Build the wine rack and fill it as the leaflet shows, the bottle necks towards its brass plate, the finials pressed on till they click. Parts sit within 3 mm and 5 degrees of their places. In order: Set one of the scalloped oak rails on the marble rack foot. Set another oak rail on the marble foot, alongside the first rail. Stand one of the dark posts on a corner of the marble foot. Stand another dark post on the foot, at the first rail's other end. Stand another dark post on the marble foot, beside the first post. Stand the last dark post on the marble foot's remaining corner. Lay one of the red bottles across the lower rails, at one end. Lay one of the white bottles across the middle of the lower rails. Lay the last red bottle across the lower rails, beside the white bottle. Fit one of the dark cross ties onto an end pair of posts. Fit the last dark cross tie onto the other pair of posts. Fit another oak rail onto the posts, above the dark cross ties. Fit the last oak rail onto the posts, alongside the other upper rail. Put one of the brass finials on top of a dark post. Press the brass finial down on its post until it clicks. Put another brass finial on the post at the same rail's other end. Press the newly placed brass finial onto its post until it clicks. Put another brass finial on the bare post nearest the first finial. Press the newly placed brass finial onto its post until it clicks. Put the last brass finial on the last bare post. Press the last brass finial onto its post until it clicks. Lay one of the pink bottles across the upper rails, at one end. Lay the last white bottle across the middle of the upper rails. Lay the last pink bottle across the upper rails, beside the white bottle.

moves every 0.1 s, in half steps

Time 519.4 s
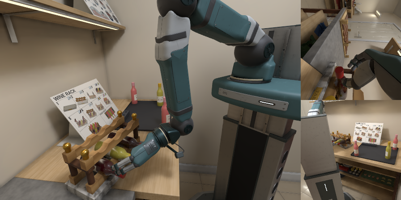C520 R474587346422559521457474413037t515521624i521573625m504573625e519472359

R524464552501506521500
R532508570501510529500
R530530568503510530500
R524528552504508524500
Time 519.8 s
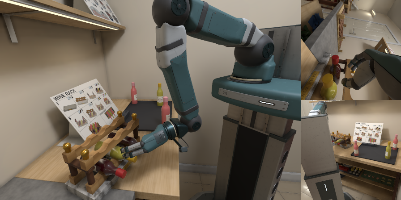C520 R480584357415545525458468415037t515521624i521573625m504573625e514481363

R515516529502504515500
R505506512500502506500
hold
hold
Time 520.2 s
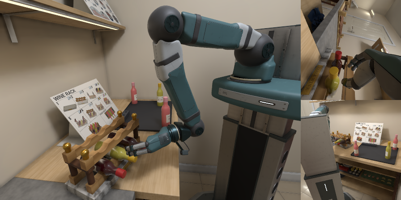C520 R482586361412539528458466416037t515521624i521573625m504573625e511487364

R499516504
R499532504500502500500
R499540504
R499540504
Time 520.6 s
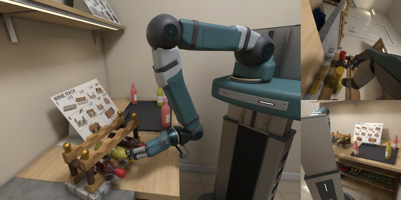C520 R481591362412539528458466416037t515521624i521573625m504573625e510493365

R499536504
R500532502
R500518502
R500506500
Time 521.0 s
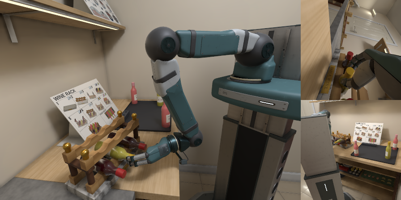C520 R481598362413539529457466416037t515521624i521573625m504573625e509500365

R500500500
hold
Rt500505500i500495500m500495500
Rt500511500i500489500m500489500
Rm500489500
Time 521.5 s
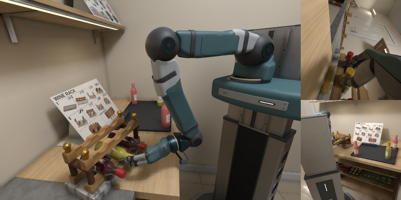C520 R481598362413539529457466416024t515528624i521566625m504567625e509500365

Rt500501500i499500500m500501500
Rt500503499i499500499m501501499
Rt501510497i499496498m501498498
Rt501514495i500492497m501496498
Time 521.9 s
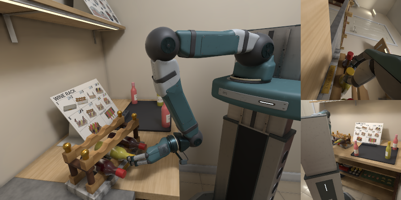C520 R481598362413539529457466416020t516531623i521565624m504567625e509500365

Rt500506498i500496499m500498499
Rt500508498i500494499m500495499
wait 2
R502500500i500494499
R502500499
hold
R502500500
Rt501510498i499494498m500495499
hold
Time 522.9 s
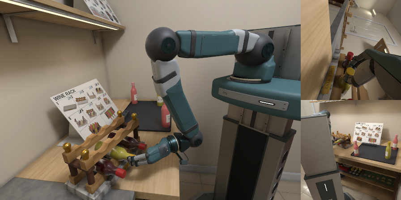C520 R481598362413539528457466416019t515531624i521564625m504566625e509500365

hold
Rt501506498i500496499m500497499
Rt500501500i500499500m500499500
Rt500498500i500502500m500502500
Rt500496500i500504500m500504500
Rt500492500i500507500m500507500
Rt500492500i500507500
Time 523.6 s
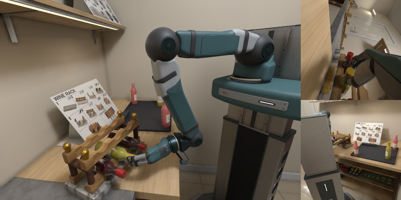C520 R482598362413539528457466416028t515527624i521569625m504570625e509500365

Ri500504500m500503500
hold
hold
hold
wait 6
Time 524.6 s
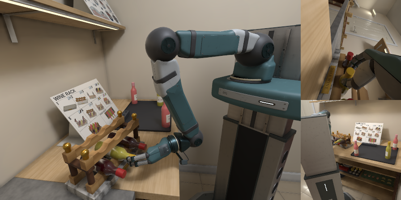C520 R481598362413539528457466416037t515521624i521573625m504573626e509500365

R500470500
R500436500
R499410504497502497500
R496402507493504494500
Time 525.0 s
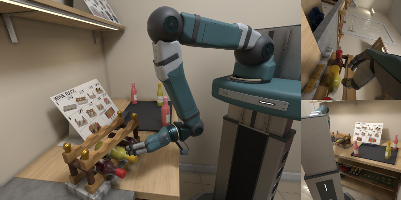C520 R481584362413541528456465417037t515521624i521573625m504573626e511488365

R490412516484508490500
R488430524475512485500
R484452529472516482500
R484470529470516482500
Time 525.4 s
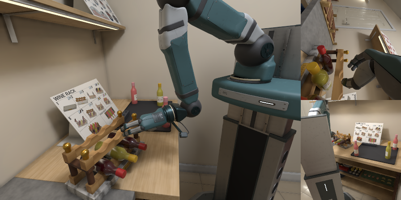C520 R479571367421555527445457429037t515521624i521573625m504573626e518466371

R484482529470518482500
R484486531470518482500
R484486531470518482500
R484486531469520484500
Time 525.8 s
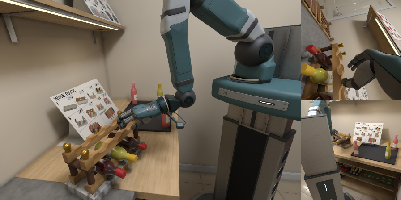C520 R476569373433571522431451447037t515521624i521573625m504573626e523456378

R484488529469520484500
R484488529469520486500
R484488531471520486500
R484488531471520486500
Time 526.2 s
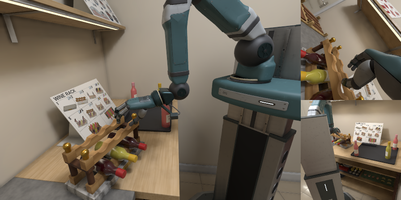C520 R473567379443581514419449470037t515521624i521573625m504573626e528450383

R486488531471522486500
R486488531471522486500
R486488531470522488500
R486488531470524488500
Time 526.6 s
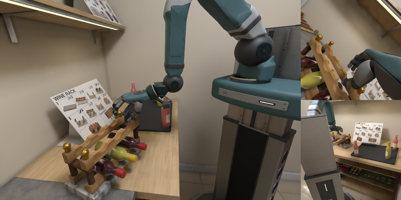C520 R471565384453588503412453495037t515521624i521573625m504573626e533445387

R486490531470524488500
R486490531472524489500
R486490531471524491500
R486488531471524491500
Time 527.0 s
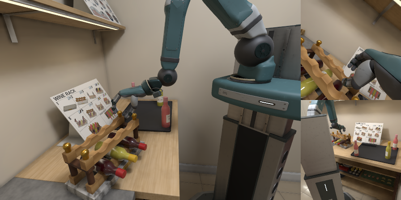C520 R468563390459591491410461520037t515521624i521573625m504573626e537441391

R488490532471526491500
R488490532471526491500
R486490531471526491500
R486492531473526493500
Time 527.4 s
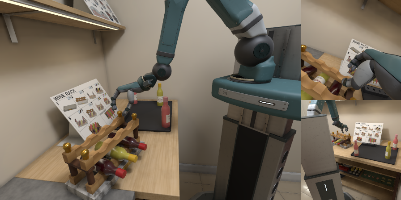C520 R465561396463590479414474544037t515521624i521573625m504573626e540439394

R488492532473526493500
R488490532473528493500
R488490532473528493500
R488492532473528493500
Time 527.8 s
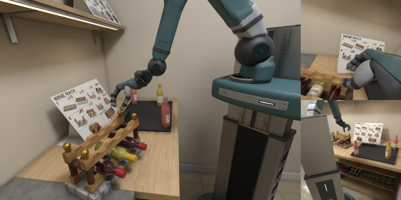C520 R463559402462587468424489564037t515521624i521573625m504573626e542438396

R490492530477526492500
R492492525481522495500
R496496515488512497500
hold
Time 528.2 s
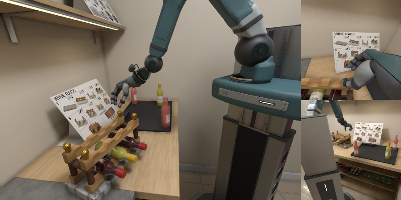C520 R461558405460584463432500574037t515521624i521573625m504573626e543437398

hold
R500500502500500500500
hold
B493500499
B482500498
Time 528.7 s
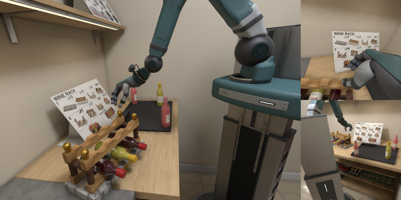C520 R462558406460584463432500574037t515521624i521573625m504573626e544437398

B469500495
B458500492
B447501490
B440501489
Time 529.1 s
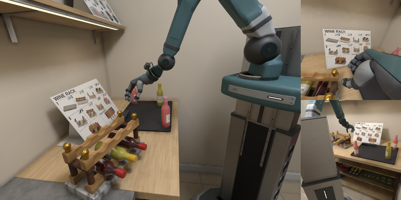C520 R478558420459584464434500575037t515521624i521573625m504573626e558437408

B436501490
B434501492
B435501492
B439501492
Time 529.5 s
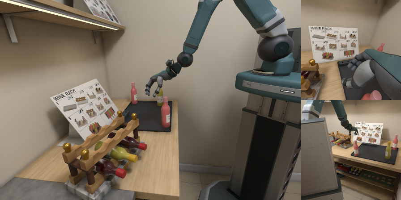C520 R502558438458584465436500577037t515521624i521573625m504573626e581437424

B445501493
B454500495
B465500497
B478500497
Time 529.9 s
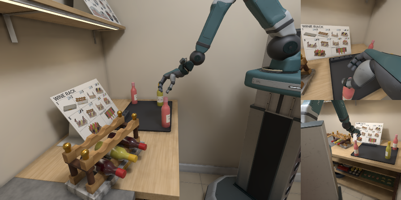C520 R518557449458584466437500578037t515521624i521573625m504573626e598437435

B490500498
hold
hold
hold
